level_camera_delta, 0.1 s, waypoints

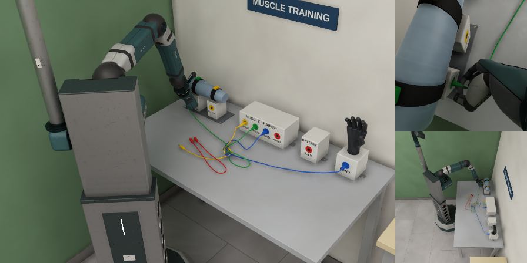R -104 1173 1992, -10 54 83, 44 78 -45, 1, tips 17 35 106, 18 58 109, 6 45 63. Base. Camera 1228, -3 56 83, 100 6 0

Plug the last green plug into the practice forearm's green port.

R500500501501500500509t500491500i499509499m500499502 B500500500
